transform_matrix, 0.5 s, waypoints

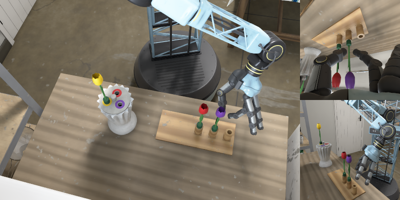R 689 57 159, 38 -43 -82, 81 58 7, 17, tips 0 -21 176, 30 125 157, 0 19 178, -30 124 157. Camera 1119 -236 1152, -47 1 -88, 13 99 -6
matrix: -0.450 0.809 0.378 0.689 0.687 0.584 -0.432 0.057 -0.570 0.065 -0.819 0.159; gripper: 0.017; thumb: 0.000 -0.021 0.176; index: 0.030 0.125 0.157; middle: 0.000 0.019 0.178; ring: -0.030 0.124 0.157

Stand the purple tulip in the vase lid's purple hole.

matrix: -0.450 0.806 0.384 0.710 0.687 0.587 -0.428 0.026 -0.571 0.072 -0.818 0.137; thumb: 0.000 -0.022 0.176; index: 0.030 0.125 0.156; ring: -0.030 0.125 0.156
